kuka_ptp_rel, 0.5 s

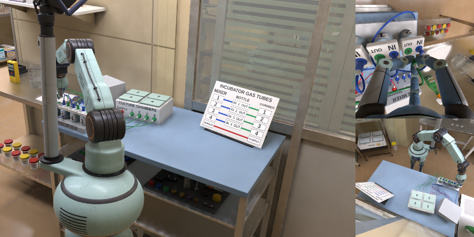R joints -54 50 64 -4 37 2, 435 612 150, 24 37 -90, 54 72 44, 8, tips 0 -14 145, 9 4 145, -10 5 146. Torso joints 314. Base. Camera -1013 -704 897, 84 35 -42, 41 -91 5

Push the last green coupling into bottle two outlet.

PTP_REL {A1 -0.23, A2 1.03, A3 -1.92, A4 -1.01, A5 2.46, A6 0.71}
GRIP(7.8)
